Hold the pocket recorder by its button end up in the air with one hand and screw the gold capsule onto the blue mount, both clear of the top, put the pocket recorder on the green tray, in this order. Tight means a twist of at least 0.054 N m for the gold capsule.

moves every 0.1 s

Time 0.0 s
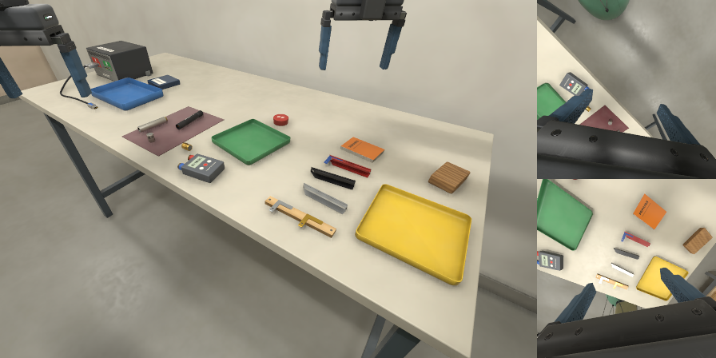C540 R541537383500600500600500504110e650501322 L404542360500600500400500496110e318508270

R501499499500500500478 L501498499500500500460
R497501498500498500500 L499500502501498501460
R491504499500496500500 L497502508503495502460
R480511501500492500500 L493507519507490504460
R468519501500487500500 L489511530511484506466
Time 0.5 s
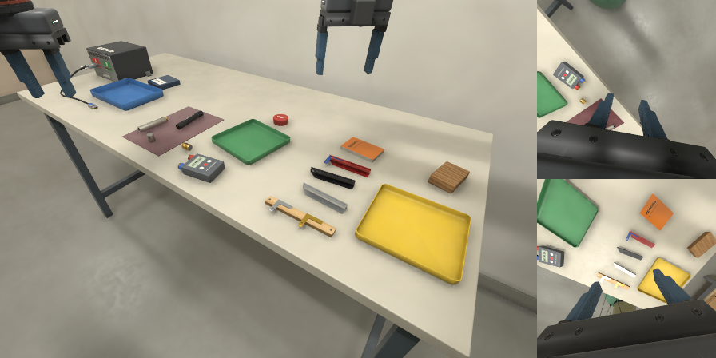C540 R535541384500600500599500512088e647501325 L402544366496600506401497486033e318508272

R457526501500482500500e470507530 L485515540514479508500e507495514
R451528501500480501500e464507533 L482517544516477510500e510492518
R448529500500478501500e460509534 L481517546518475511500e511492521
R449529500501479501500e460512534 L481516546518475510500e514494525
R449529500501479500500e457514534 L481516546518475510500e516493529
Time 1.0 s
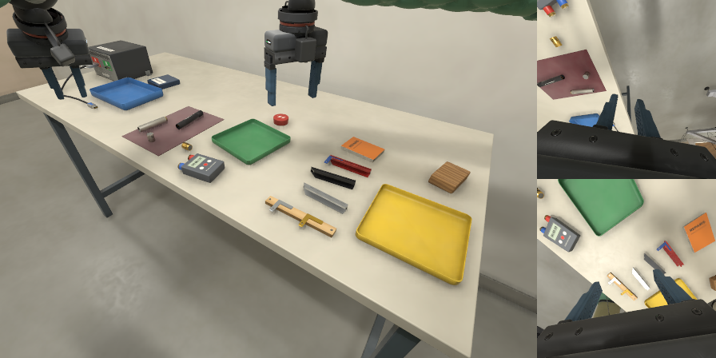C540 R509556384500600500589500546088e630504339 L392554389473593526417491445030e322505279

R449529501500479500500e455516533 L480516545518475510500e518493532
R449529502500479501500e454517531 L481514543517476510500e520494534
R449529501500479501500e454518528 L483514539516478510500e521496535
R449529501501479501500e452520527 L487510531513482508500e519497531
R449529500501479501500e449522526 L491506521510487506500
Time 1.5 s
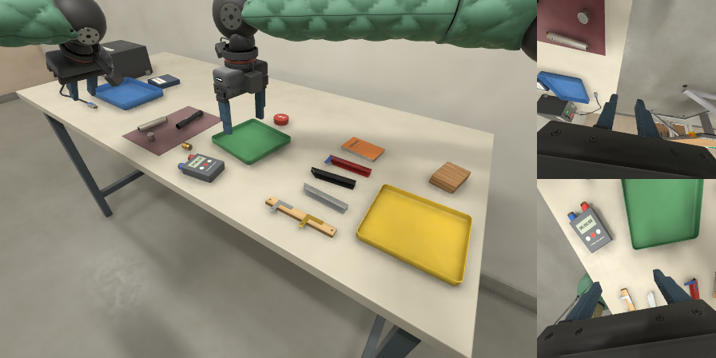C540 R483572385500600500565500576088e608511353 L383562408448579533444498417030e331502292

R452530500501480501500e452523523 L495501511506493503500
R458530500500483500500e457522519
R464529500500487501500e461522516
R472527500500492501500e469520512
R480521500501495501500
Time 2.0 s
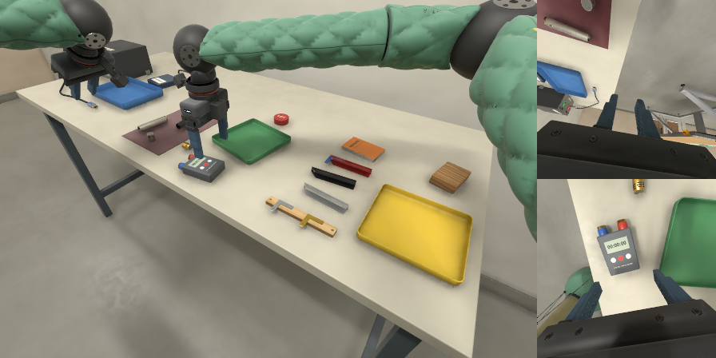C540 R464587385500600499545501589088e589520361 L382562410445577534448500415030e333502294

R487514500501496500500 L502498499
R494507500
hold
hold
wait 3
R502498498 L501497499
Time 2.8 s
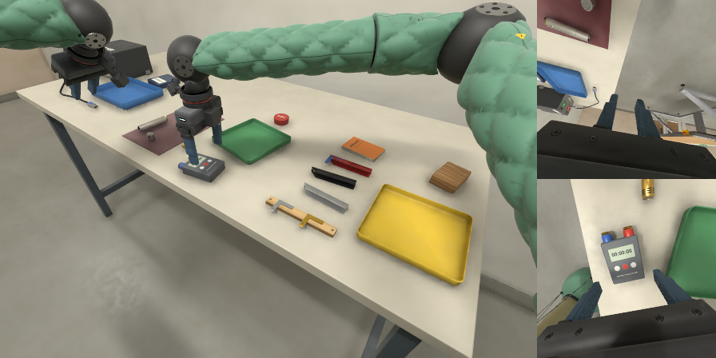C540 R461590386500600500543500590088e585522362 L382562410445577534447500415030e333502294

R502497498 L502497498
L502497498
hold
hold
hold
R502505499
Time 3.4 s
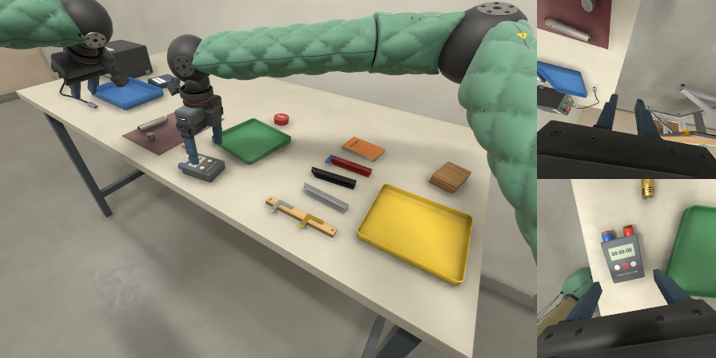C540 R461590385500600500543500590088e585522362 L383562410446577534447500415030e333502294

R504512498
R504519498
R503524498500499501500
R502524499
R502521499e497514503
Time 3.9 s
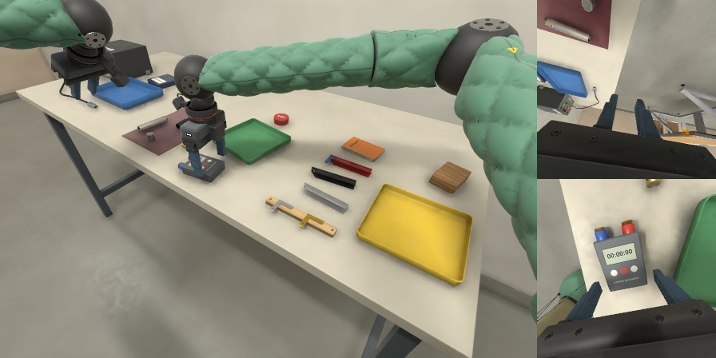C540 R462600385500600500542500591088e586528363 L383562410445577534447500415030e333502294

R501515499
R501509499
R501504499
hold
hold
R501498499500500500460
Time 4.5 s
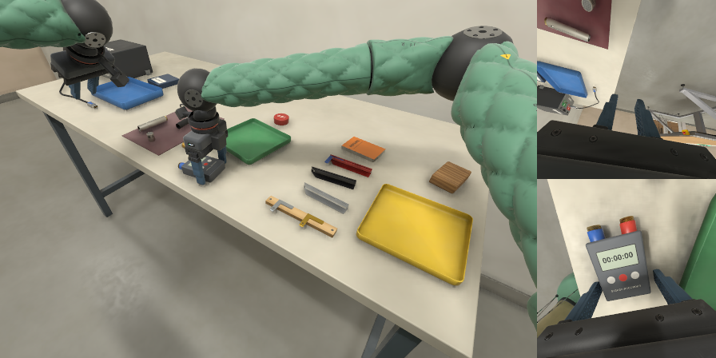C540 R462605385499600500542500591088e586530364 L383562410445577534447500415030e333502294

R500498499500500500460
R500498499500500500460
R501499499500500500460
R501499499500500500490
R501499499500500500490
R501498499500500500490
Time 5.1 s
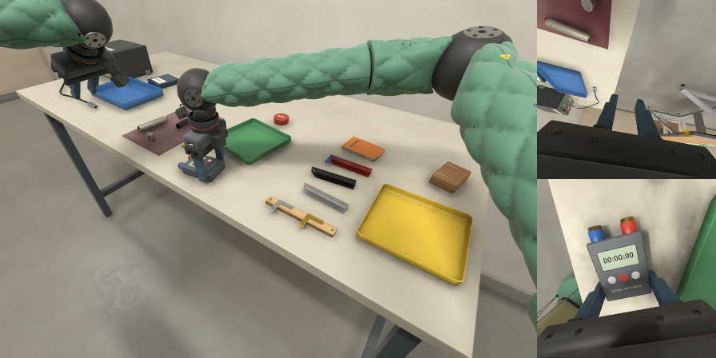C540 R462605385500600500542500591070e586530364 L383562410445577534447500415030e333502294

R501493499
R501486499 L502498499
R502474500500500501500 L507500499
R506466501500499502500 L513504499
R517465505501494507500e524494494 L525511500e515499522
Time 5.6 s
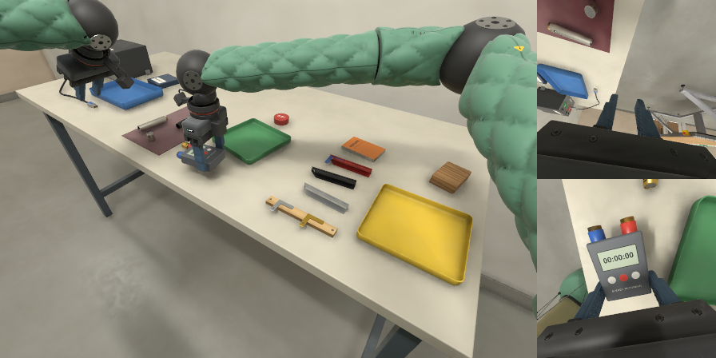C540 R464595385498600500541501591070e588527363 L386563410445577534448500415030e334502296

R529469509501490512500 L535516501e520498528
R542474514502485517500 L545520501e525499534
R549480516502483519500 L547522501e527502535
R551483517502482520500 L546523501e528504536
R551482516502481521500 L546523501500500500500e530505537
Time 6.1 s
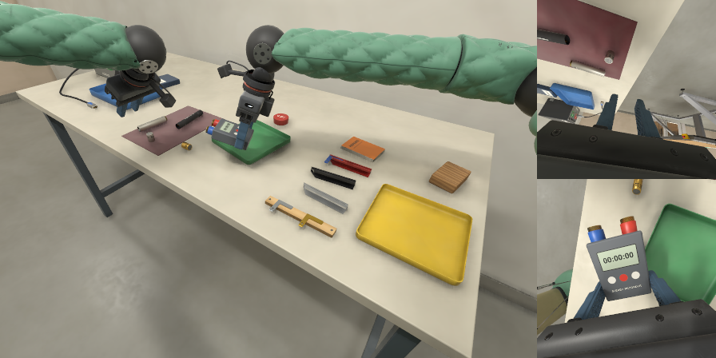C541 R485584393468595498513506599070e618534353 L407575411445577533448500415030e344501310

R550482515502481521500 L546523500e532506537
R552482515502481521500 L548524500e536507538
R548483515502483519500 L547523501e536508536
R545483514502484518500 L547523501e537510536
R532487509501488513500 L544521500e537511534
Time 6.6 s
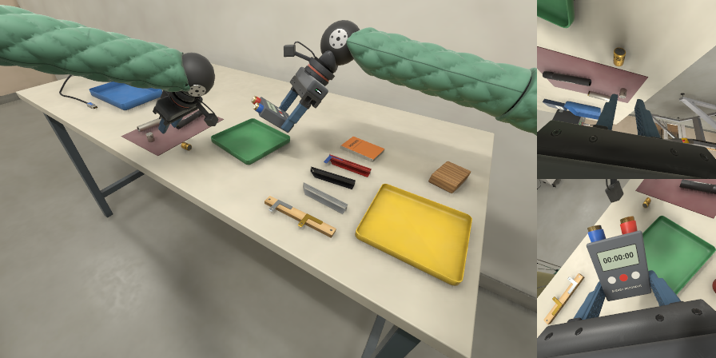C541 R509576401440579486480502598070e643550339 L431588412445576533448500415030e359502326

R520491505501493508500 L539520500e534512530
R507495501501497504500 L528514500
L516508500
R499497498 L507503499
hold
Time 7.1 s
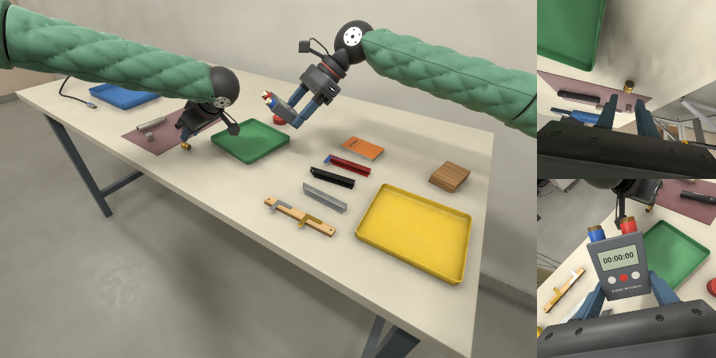C541 R512574402437576485476500597070e647553336 L442593412445576533448500415030e370505334

R500498499
L500498499
hold
hold
R498498499 L498499499
R496498499 L496499499
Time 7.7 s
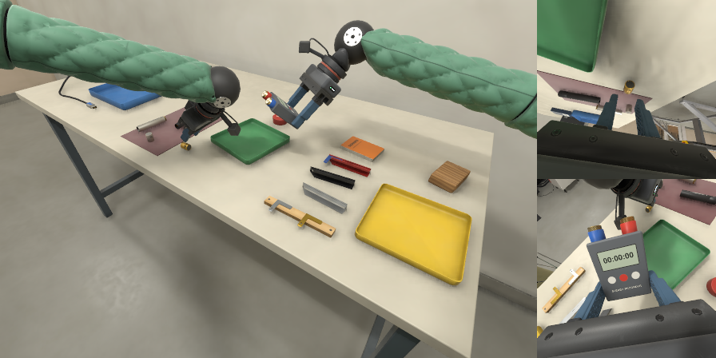C541 R512575402437576484476500597070e647553336 L442593412445577533448500415030e370505334

hold
hold
hold
L498502499
L497506500
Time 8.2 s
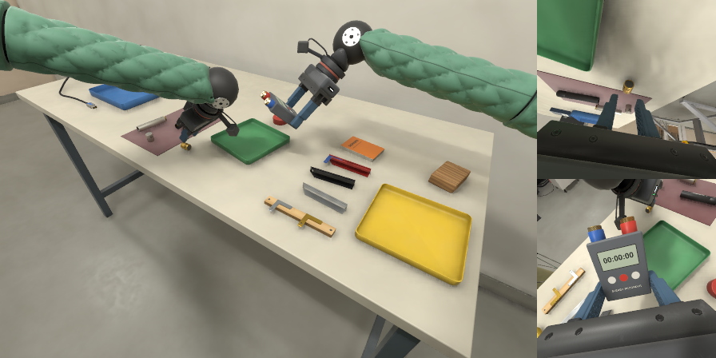C541 R512575402437576484476500597070e646553336 L441594412445577534448500415030e369505334

R499498499 L495512501
L494515502e503511507
L493516502e504511507
L494513502501500500500
L495511501
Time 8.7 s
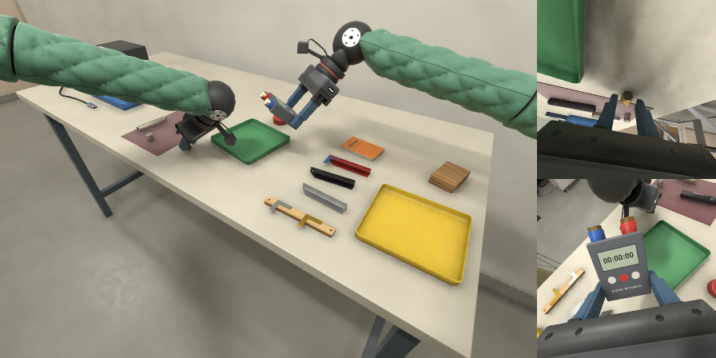C541 R512575402437576485476500597070e646553336 L438602414445576534448500415030e369509335

L497507500
hold
hold
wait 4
L500499500
hold
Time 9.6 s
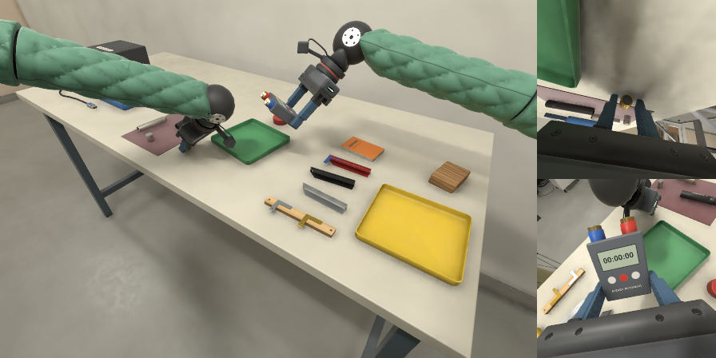C541 R512575402437576485476500597070e646553336 L438604414445576534448500415030e368510336

hold
hold
L499498499500500500470
hold
hold
hold
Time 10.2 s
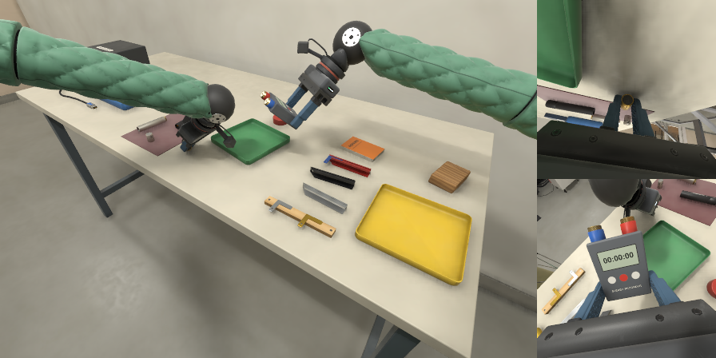C541 R512575402437576485476500597070e646553336 L438604414445576534448500415019e368510336

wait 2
L500496499
L500491499499502499500
L501483498497504497500
L502475498496507495500e491494492
L508470496494512492500e487492488
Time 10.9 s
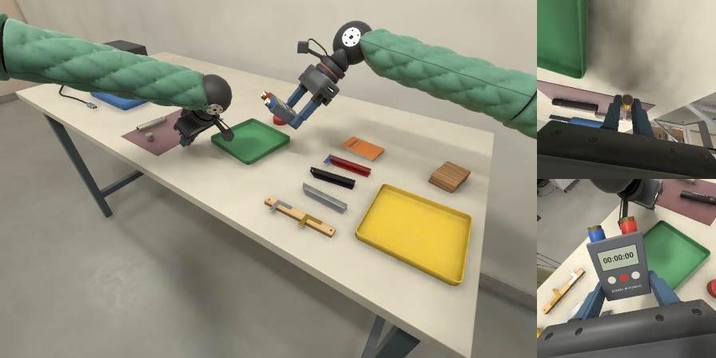C541 R512575402437576484476500597070e646553336 L438598414450579534443499418019e366508333

L517468493491518488500
L525468490487523485500
L530469488485526483500
L533471487485527482500
L534472486485527482500e490512497
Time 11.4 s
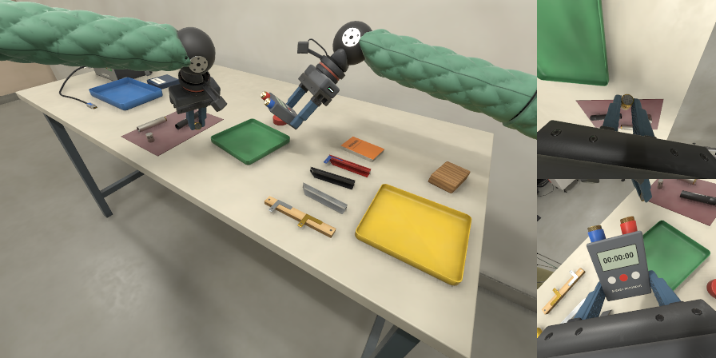C540 R512575402437576485476500597070e647553336 L451583409485595528416503446019e356508325

L532473485486526483500
L533471484486526483500
L532470484485526482500
L531471484485525483500
L531470483485526483500e510521516
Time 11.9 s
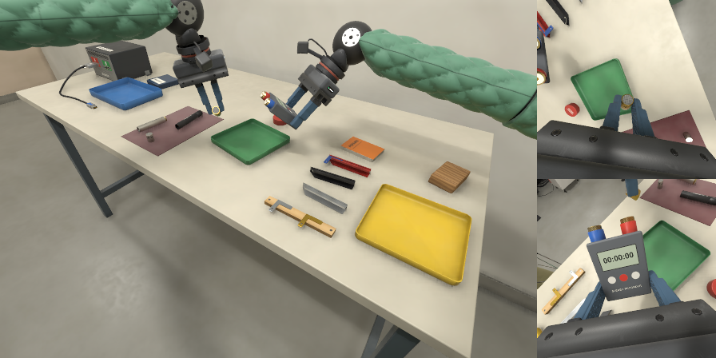C541 R512575402437576485476500597070e647553336 L468568402521598502403521486019e354514326

L531471483486526483500e515520519
L530470482485526482500e519522522
L531469481484527482500e525524526
L530473483485527483500e529526528
L527482487487524485500e531526528
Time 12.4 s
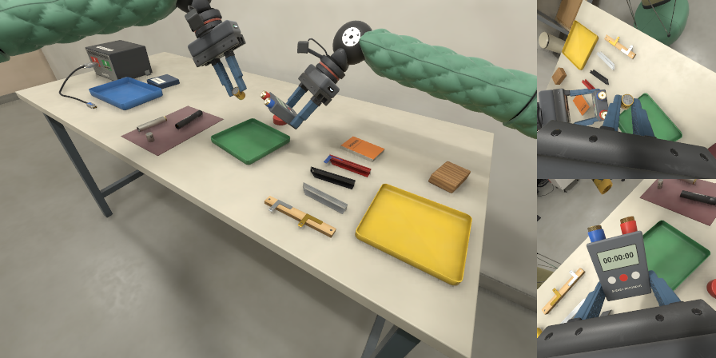C541 R512575402437576485476500597070e647553336 L483554394541584464416550520019e362523335

L523492492489519487500e529527525
L519501495491516489500e528527523
L514507498493512492500e525522519
L510506499495508495500e520515514
L505503499e514512510
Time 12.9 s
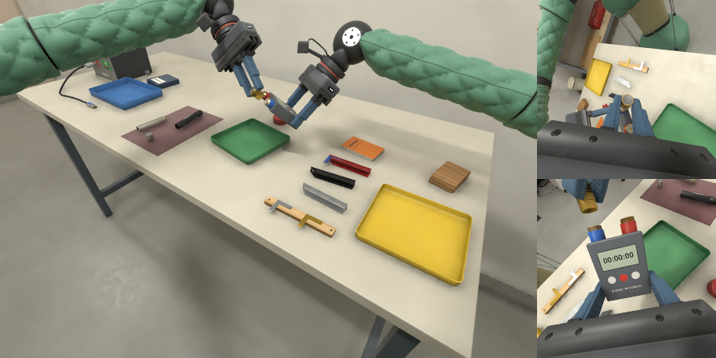C541 R512575402437576484476500597070e646553336 L492554392542569442433567531019e372532343

L501500498499501499500e508508506
hold
L499499499
R499498499
hold
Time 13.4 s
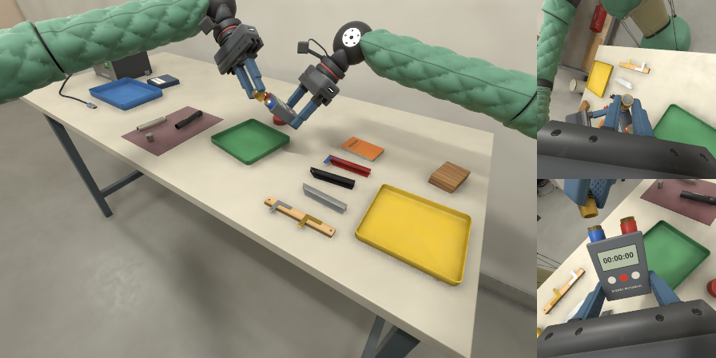C541 R512575402437576485476500597070e647553336 L493555392542568441433568531019e373533344

hold
L500499499
L501501499
L503502500
L503503500
L503502500
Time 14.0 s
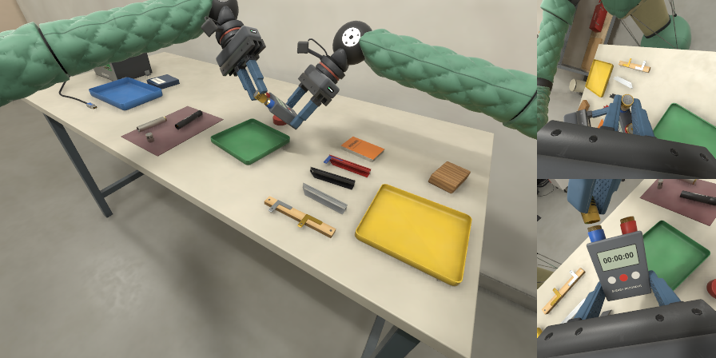C541 R512575402437576485476500597070e646553336 L494556392542568441433568531019e374534345

L502502500
L502501500
L502501499
L502501499
hold
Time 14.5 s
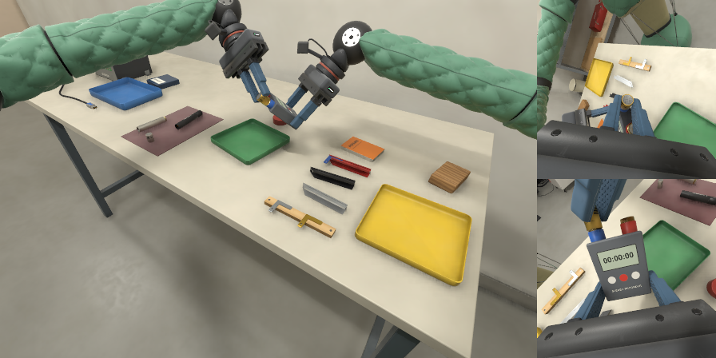C541 R512575402437576485476500597070e646553336 L495557392542568441433568531019e375535345

L501500499
hold
hold
L500500499510509502500
L500500499520517504500
L501499498525521506500e517480505
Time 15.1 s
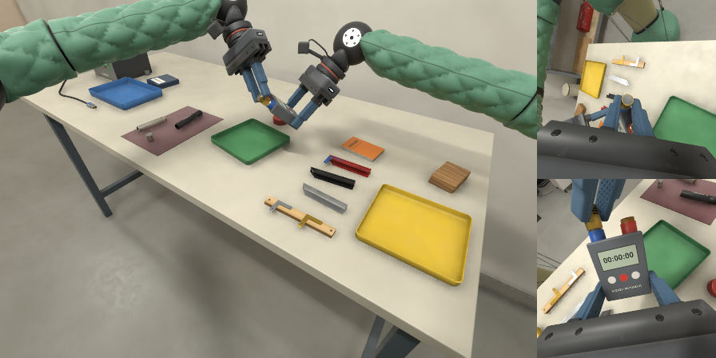C541 R512575402437576484476500597070e647553336 L496558392533577446436561547019e378532346

R498497498500500500500 L501498498525521506500
L500499499525521506500
L500499500524521505500e510484501
L500499500524522505500
L500498499525522506500
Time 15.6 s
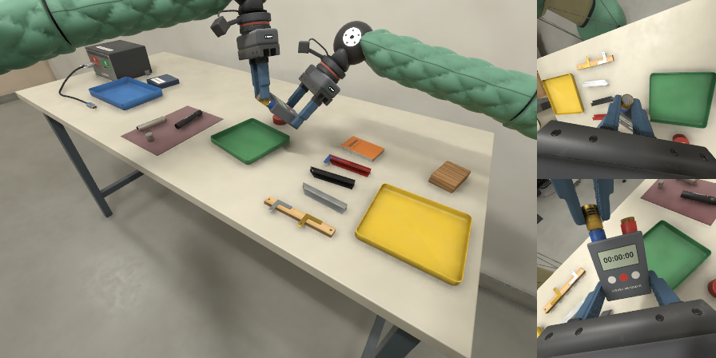C541 R512575402436575484476501597070e646553336 L495557393508597476457525587019e381520346

L500498498525521506500
L500499499525521505500e499488496
L500499499524521505500
L500498499523521505500
L499497498515514504500
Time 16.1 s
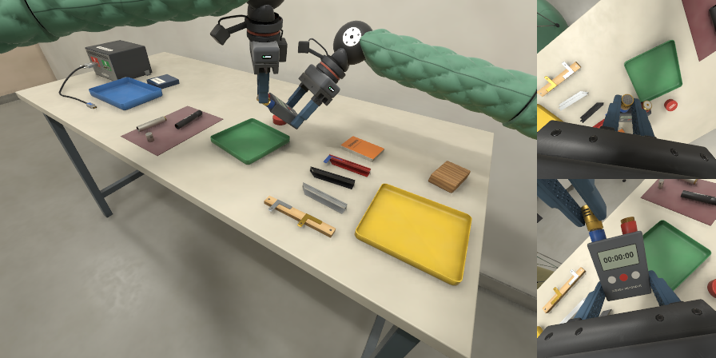C541 R512575402437576484475500597070e646553336 L495557393496598518491482598019e378512342

hold
L499497499
hold
hold
hold
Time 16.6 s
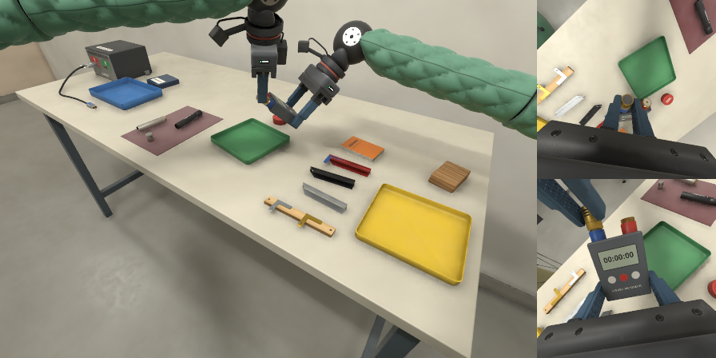C541 R512574402436575484476500597070e646553336 L495557393496597523496477597019e378512342

L499498498500501499512
hold
hold
L500498499500500500500
L500499499492492494500
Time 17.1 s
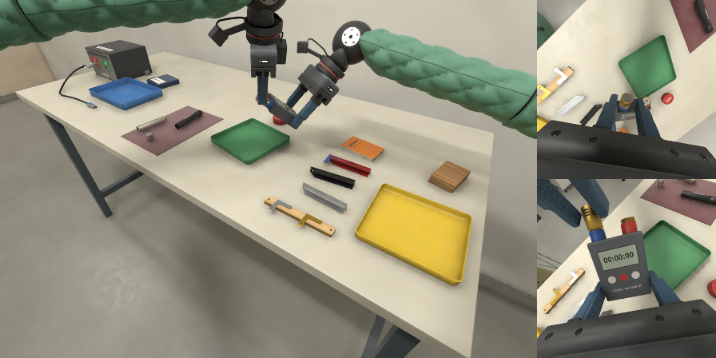C541 R511575402437576484476500597070e646553336 L495557393497597522496477597031e377512342

L500500499478480484500e495527506
L499501499467469476500
L499500500465463473500e481545501
L500500499466460474500
L501499499468457475500e471541490
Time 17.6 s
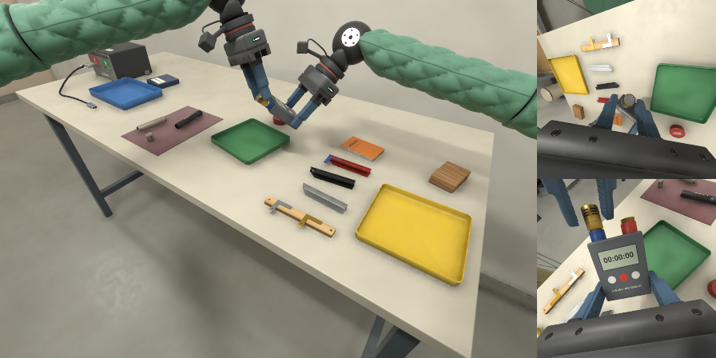C541 R511575402437576484476500597070e646553336 L496558392538590479445540573031e369528341

L501499498469455478500
L500498498471454481500
L501499499471452484500e466524478
L500499500471451487500e467508475
L500499500472453491500
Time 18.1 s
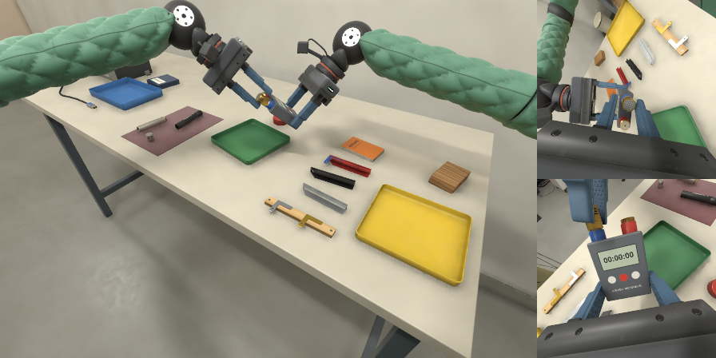C541 R512575402437576484476500597070e647553336 L497558393577564490436575487031e352539330

L500499499474456494500
L501498499474458497500e489472485
L501499499474461499500
L501498499473463501500e505454493
L501499498469464500500
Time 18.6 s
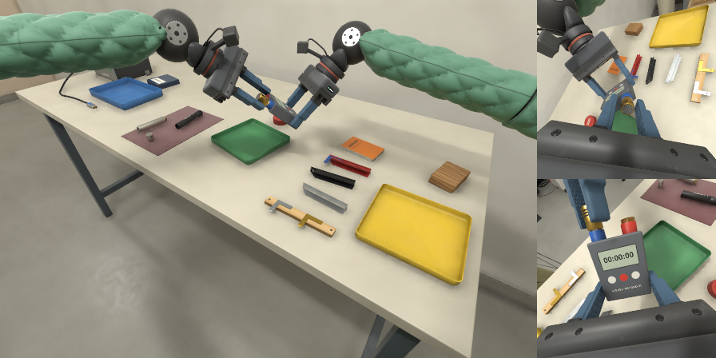C541 R512575402437576484476500597070e646553336 L497558393576563516473553420031e346522322

L500498499464464496500e511465498
L499500499460464492500
L499498499460464490500e509476498
L499498499467471492500
L500498498483485496500
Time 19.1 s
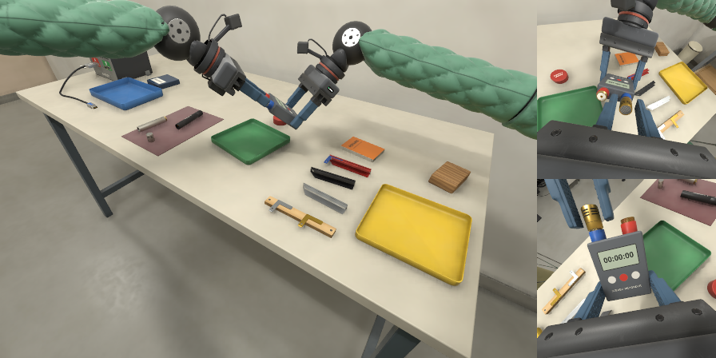C540 R512575402437576484476500597070e646553337 L497558393574565518528494404031e349506318

hold
hold
hold
L500498499500500500496
hold
hold
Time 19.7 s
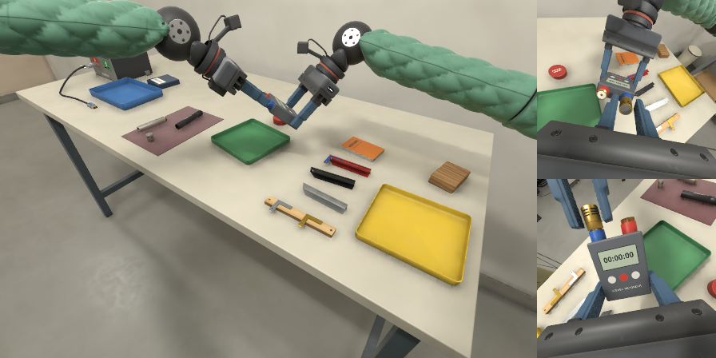C541 R512575402437576484476500597070e646553337 L497559393574565518530493405027e349505318

L500498499501500500496
hold
L499499498500500500496
hold
L500499499500500500496
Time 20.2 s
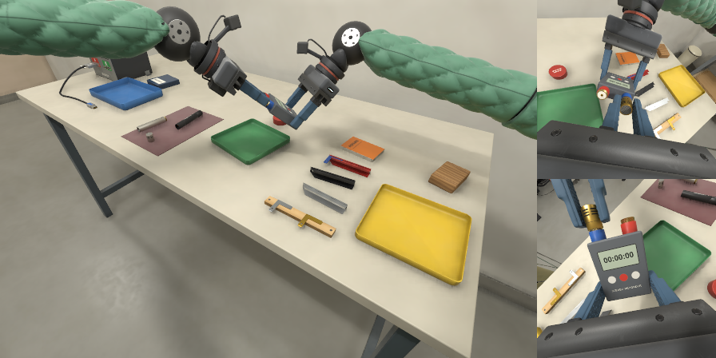C540 R512575402437576484476500597070e646553337 L497559393574565518530493405019e349505318

L500498499
L500498499500500500496
L500498498510509502500
L500499498527523506500e498522508
L500500498541534510505
L499499498546538511500
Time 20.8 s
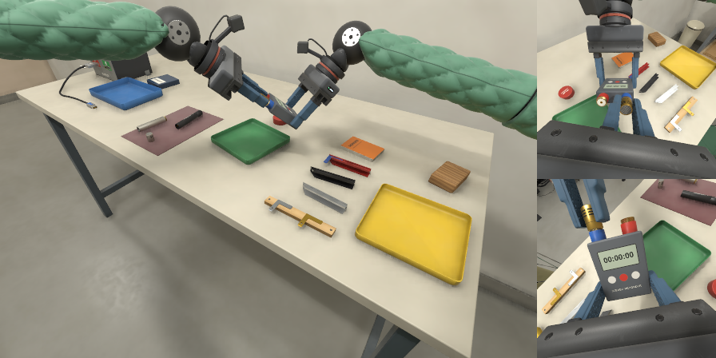C540 R512575402437576484476500597070e646553337 L497558393574565519502527404019e348510319

L499499498546538511500e495534509
L499499498546538511500
L500499498546539511500e498529508
L500500498546538511500
L500499499546538511500
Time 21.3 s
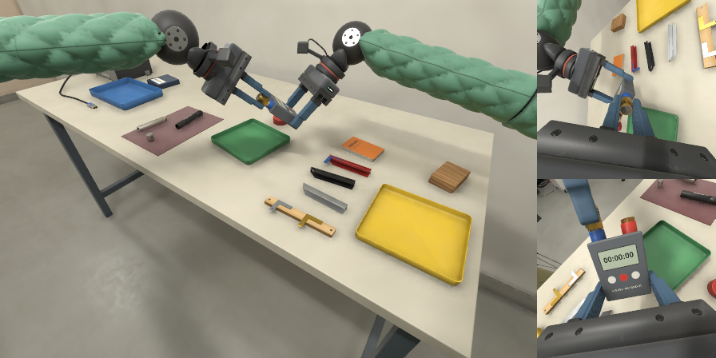C541 R512575402437576484476500597070e646553336 L497559393575563521443577472019e345524321

L499499499545537511500e500529507
L499499499545537511500
L499499499545537510500e500525505
L500499499544537510500
L500499500544536511500
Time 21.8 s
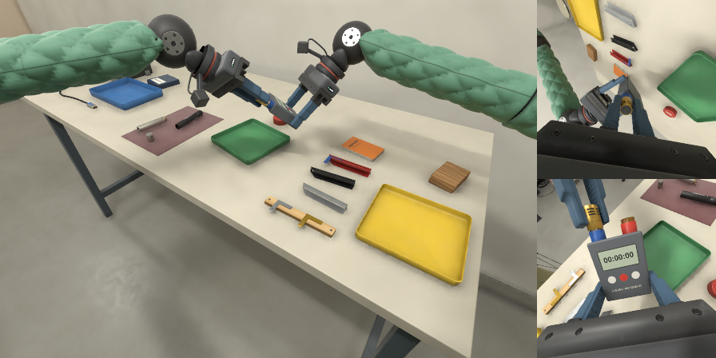C541 R512575402437576484476500597070e647553336 L497559393577561520444549567019e344536322

L500499500545537511500e504524507
L500499500545537511500
L500498500544536510500e504521506
L500498499544537510500
L500498499544537510500e505519506
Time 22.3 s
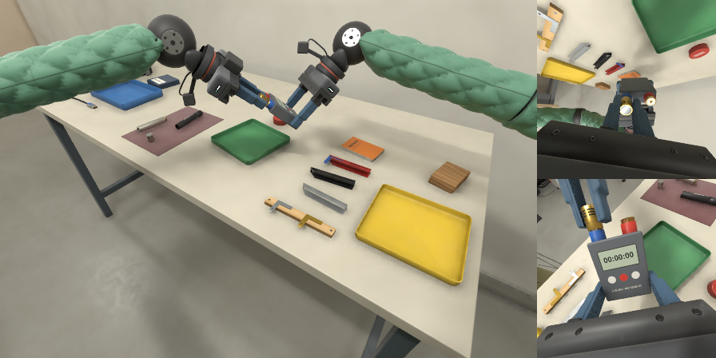C541 R512575402437576484476500597070e647553336 L496559393577561518500473596019e344546324

L501498499545536510500
L501497500544536510500
L501497499545537511500e509516508
L501498499545537510500
L501498498545537510500e507514506
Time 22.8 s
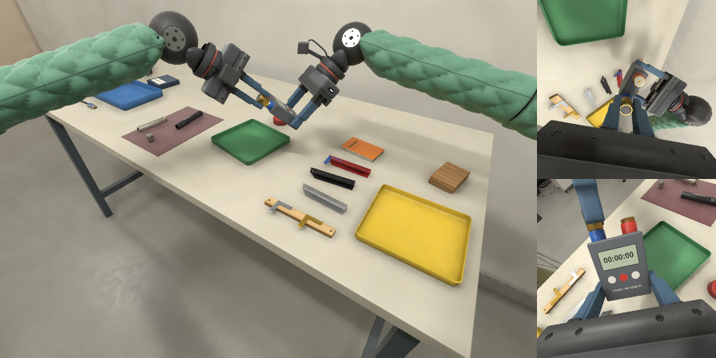C541 R512575402437576484475500597070e646554336 L497559394576562516556423532019e347553327

L500498498545537510500
L500497499545537511500e507513506
L500497499545538511500e506511505
L501498498535529508500
L500498498521517504500
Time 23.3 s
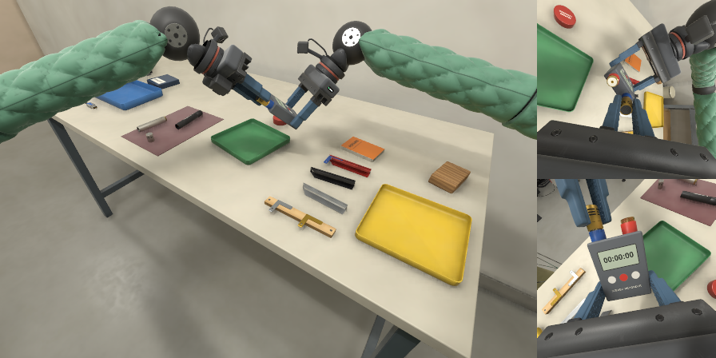C541 R512575402437576484476500597070e646553336 L497559394575564516559446440019e349557328

L500500498510508502500
L500498499507506502500
L500498498506506502500
L500498498507506501500
L500498498507505501500
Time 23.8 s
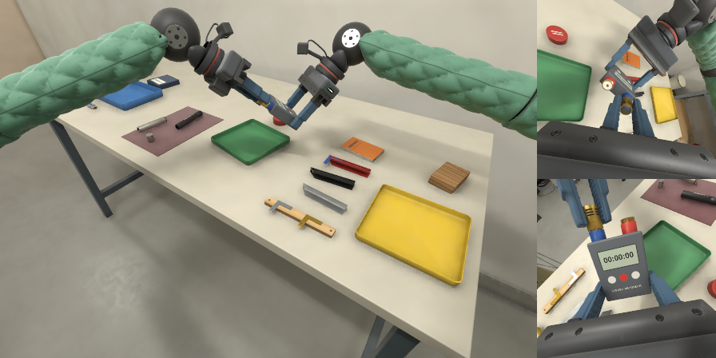C541 R512575402437576484476500597070e646553336 L497559393575564517552459426019e349559328

L500498498506505501500
L500498499506505501500e504502503
L500499499507506501500
L500498499507506502500
L500498498507505502500
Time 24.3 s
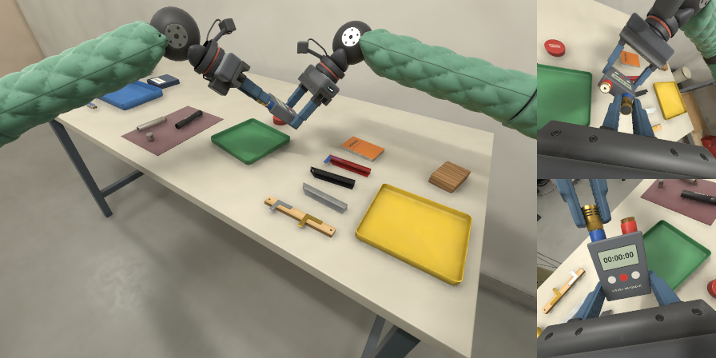C541 R512575402437576484476500597070e646553336 L497559393575564517546468417019e349558329

L501498497506506501500e510524506
L501498498506506501500e519553509
L499500500504504501500e519552508
hold
L499499499
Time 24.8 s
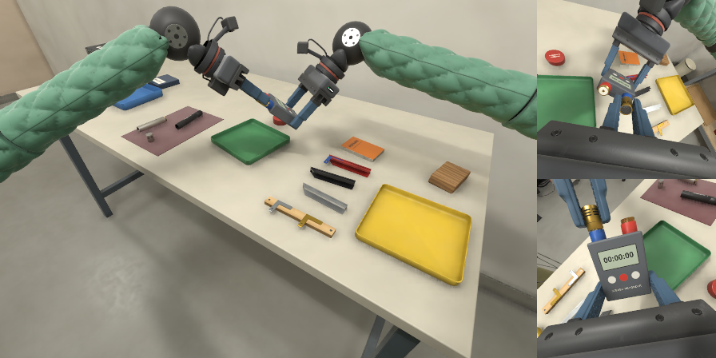C541 R512575402437576484476500597070e646553336 L497559393574565517540477411019e354573331

hold
L500498498
R500498499
L500499499
hold
L501499498
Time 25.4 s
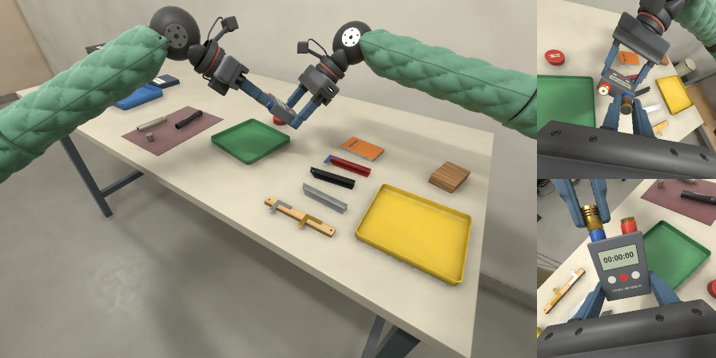C541 R512575402437576484476500597070e646553336 L497559393574565517540477411019e354573331

hold
hold
hold
L500499499500500500512
hold
hold
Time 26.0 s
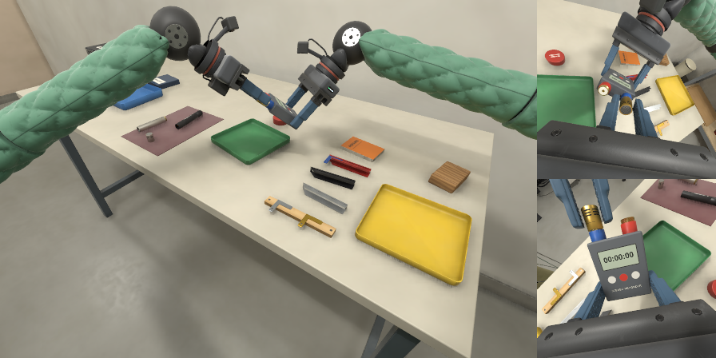C541 R512575402437576484476500597070e646553336 L497559393574565517540477411031e354573331

hold
L500499499495496498500
L499499499480483494500
L499499499465470491500
L499498499457464490500
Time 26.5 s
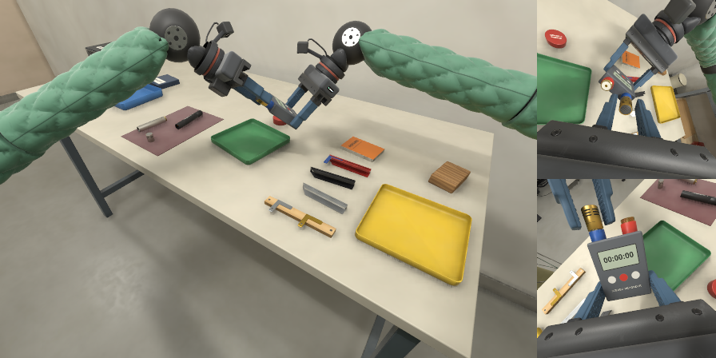C541 R512575402437576484476500597070e646553336 L497559393575564517555454431031e354573330

L499499499455463489500
L499499499456464489500e499500499
L499500499456463489500
L499498499456463490500
L499499498455462490500e499496500
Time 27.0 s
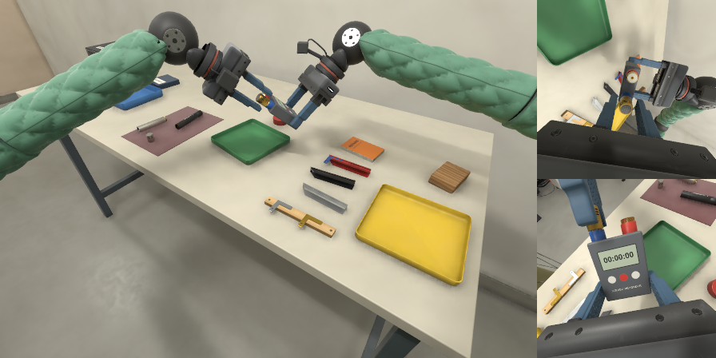C541 R512575402437576484476500597070e646553336 L497559393576562517561422515031e352572329

L499498498455463490500
L499499498456464489500e498495499
L500499498456463489500
L500499498457464490500
L500498499458465490500
